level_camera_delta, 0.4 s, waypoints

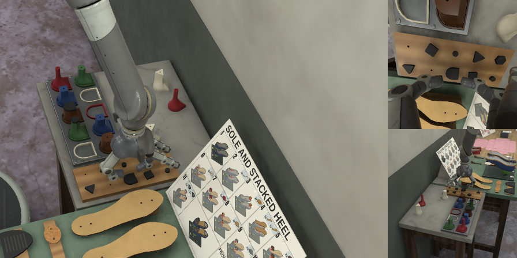R -10 1389 1070, 0 100 0, 89 0 45, 36, tips 0 -31 158, 30 124 157, 0 28 160, -30 124 157. Base. Camera 1437, 9 74 67, 99 -12 0

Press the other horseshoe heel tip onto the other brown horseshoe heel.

R501526499500500500494t500504499i500497503m500495499r500496503 B500500500
